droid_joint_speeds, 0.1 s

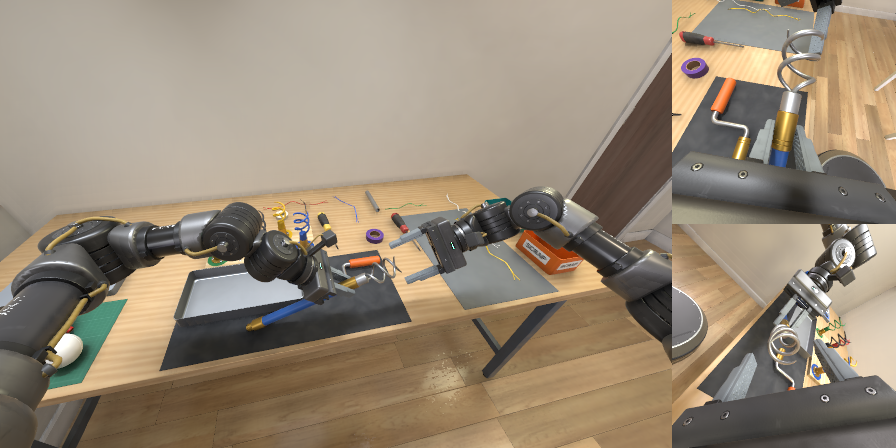R joints 72 40 -63 89 -64 38 164, 531 -114 183, -21 88 -42, 39 47 79, 80. L joints 78 32 -81 119 -51 -19 -91, 501 9 124, 27 -67 -69, -95 -28 -11, 27. Torso joints 680. Base. Camera 137 6 587, 79 6 -61, 8 -100 0

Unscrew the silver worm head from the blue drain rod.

[-0.15, -0.16, 0.03, 0.11, 0.12, -0.25, 0.11, 0.27, 0.00, 0.00, 0.00, 0.00, 0.00, 0.00, 0.00, 0.91, 0.000, 0.000, 0.000, 0.00]
